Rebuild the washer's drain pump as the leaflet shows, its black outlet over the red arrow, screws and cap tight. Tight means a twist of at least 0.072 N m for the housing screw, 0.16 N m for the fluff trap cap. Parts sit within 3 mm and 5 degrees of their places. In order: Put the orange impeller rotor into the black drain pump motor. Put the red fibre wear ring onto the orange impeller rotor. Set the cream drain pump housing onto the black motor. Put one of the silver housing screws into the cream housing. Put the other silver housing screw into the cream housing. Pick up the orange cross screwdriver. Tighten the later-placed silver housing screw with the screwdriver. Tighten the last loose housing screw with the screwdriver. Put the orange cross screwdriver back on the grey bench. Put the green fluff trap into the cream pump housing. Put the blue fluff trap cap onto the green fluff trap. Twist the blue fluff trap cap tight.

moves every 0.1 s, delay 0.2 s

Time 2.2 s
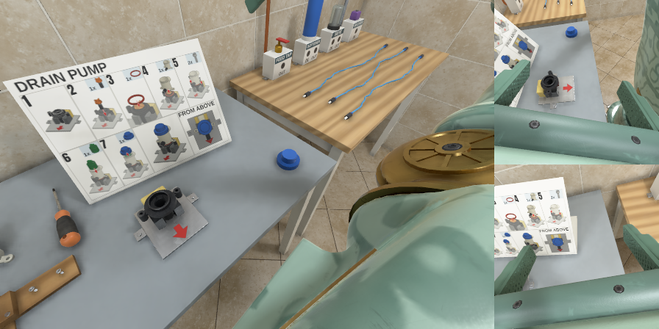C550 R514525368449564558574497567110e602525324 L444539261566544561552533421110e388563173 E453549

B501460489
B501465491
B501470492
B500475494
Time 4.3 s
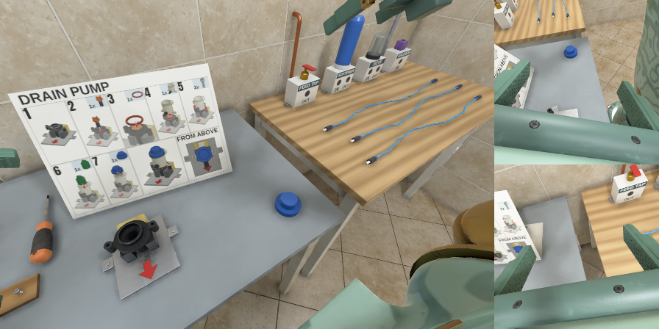C545 R575526347482564575596497526110e635527268 L463541284586544525510533406110e376564233 E481544

E606479
E573486
hold
hold
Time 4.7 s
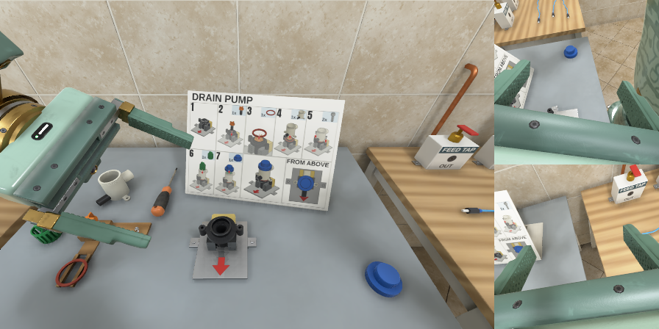C540 R616528305515564576598497483110e638529208 L489542294589544486469533411110e388566286 E506539

hold
hold
hold
hold
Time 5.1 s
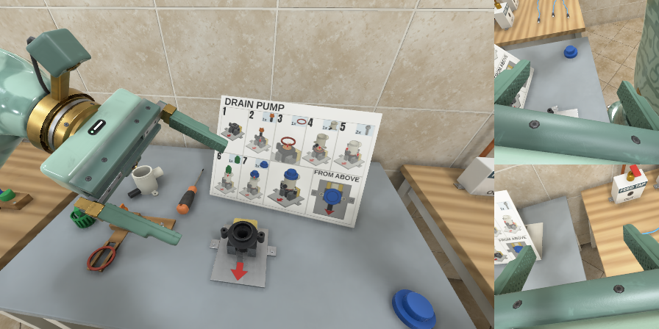C540 R619528301518564575598497480110e637529203 L491542295588544483466533412110e390566290 E508539

hold
L493505505497493501460
L484512512494485503460
L475518519492478504464
L469523524489472505500
L465526526488469506500
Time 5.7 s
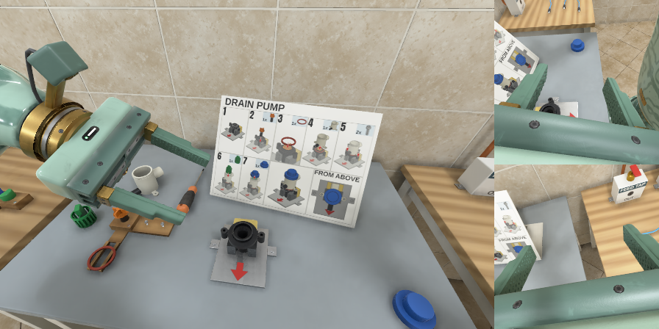C540 R619528301518564575598497480110e637529203 L485547300589546497485524404062e382565280 E508539

L464527526488468506500
L463528526487467507500
L462528526487467507500
L462527525488468506500
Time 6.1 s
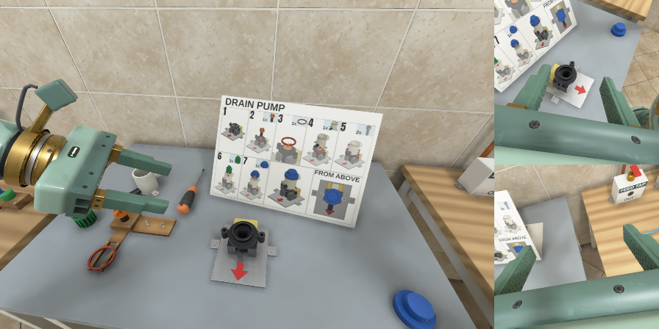C540 R619528301518564575598497480110e637529203 L469559312577556529531505405062e369554261 E508539

L461527525488468506500e495459482
Re501501501 L461527524487467507500e500499499
Re500501502 L459527525487466507500e502529510
L458528523487466506500e505543515
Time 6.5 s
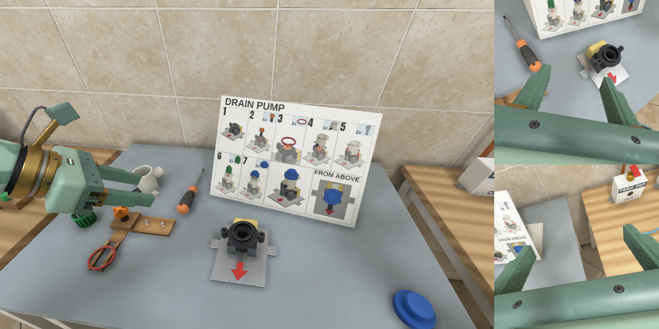C540 R619527300518564575598497479110e637529203 L450573325548572550577493436062e366539253 E508539

L459527522488467506500e509540519
L459529521487467507500e511532522
L460528520487467507500
L463527518488468506500
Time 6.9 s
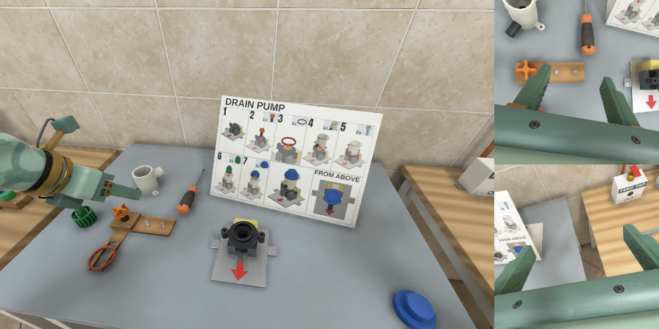C540 R619528301518564575598497479110e637529203 L434584334519583552597492476062e369555261 E508539

L468527515489470506500
L479524510493478505500
L491519505498487503500
L498511501500494501500
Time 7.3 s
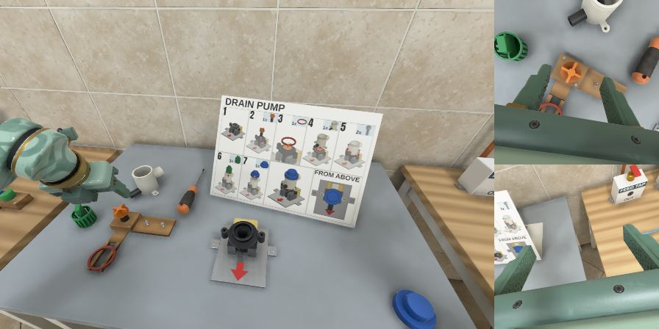C540 R619528301518564575598497479110e637529203 L420596341492591541598499521062e373562268 E508539

hold
hold
L501500500500500500500
L500500500500501500500
L501501500500506500500
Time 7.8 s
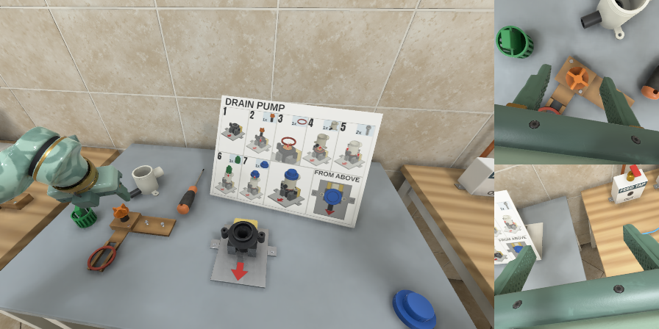C540 R619528301518564575598497479110e637529203 L419598341490591541597500524062e374563269 E508539

L502504499500511500500
L503506500500515500500
L503506500500517500500
L502507500500517500500
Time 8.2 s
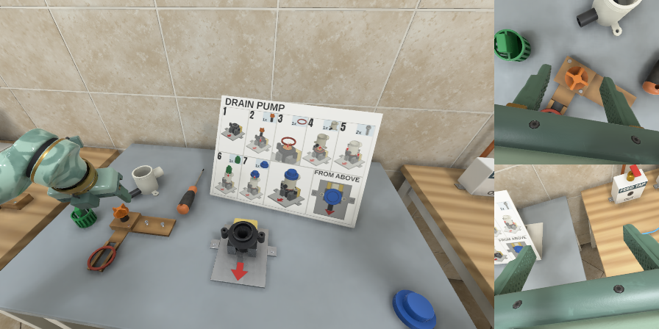C540 R619528301518564575598497480110e637529203 L420600341496591542600500510062e373563267 E508539

L502509500500515500500
L501513499500510500500
L501515499500505500500
L500509500
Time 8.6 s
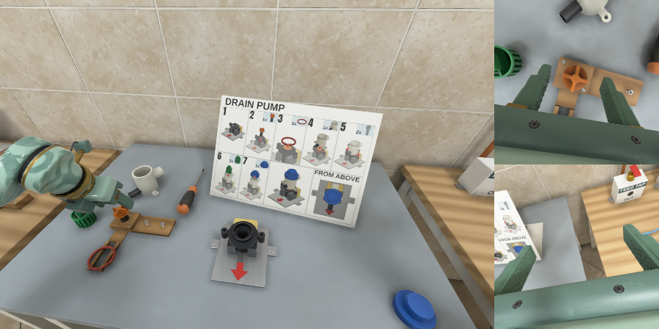C540 R619528301518564575598497480110e637529203 L421604341504591542599500489062e371562264 E508539

L500503500
hold
hold
L500499499500500500460
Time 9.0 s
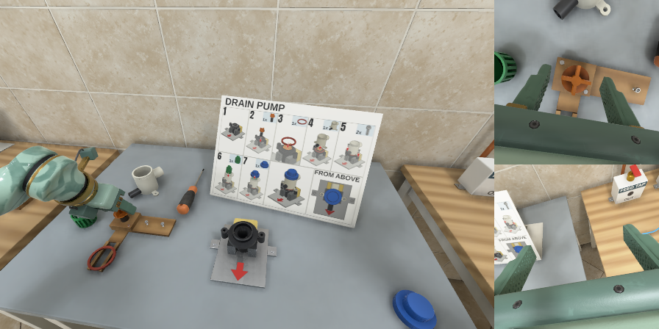C540 R619528301518564575598497479110e637529203 L421607341505591541599500486062e371563263 E508539

L500499500500500500460
L500499500500500500460
L500499500500500500490
L500499499500500500490
